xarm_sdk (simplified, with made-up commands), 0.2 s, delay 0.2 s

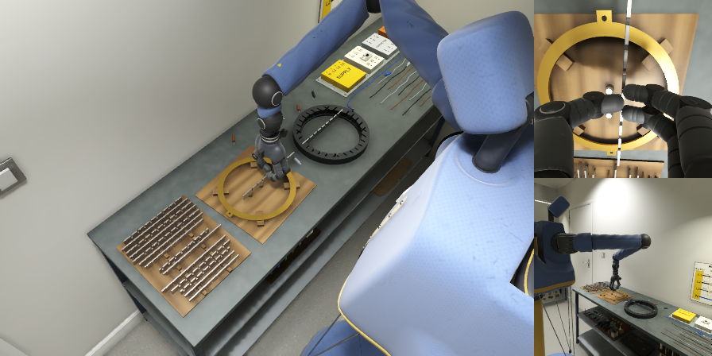R 630 -151 90, 0 -1 -100, -100 4 0, 0, tips 0 -10 158, 15 9 160, -15 9 160. Camera 45 555 1233, 40 -47 -79, -76 -65 0
arm.set_servo_cartesian([630.3, -150.8, 89.6, -179.8, -0.5, -92.2])
arm.set_gripper_position(0)
arm.move_thumb(0.0, -10.3, 158.5)
arm.move_index(15.2, 9.2, 160.1)
arm.move_middle(-15.2, 9.2, 160.3)

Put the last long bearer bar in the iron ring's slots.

arm.set_servo_cartesian([613.5, -253.3, 90.2, -179.9, -1.1, -92.1])
arm.move_thumb(0.0, -3.6, 154.2)
arm.move_index(15.2, 5.0, 157.4)
arm.move_middle(-15.2, 4.0, 157.5)
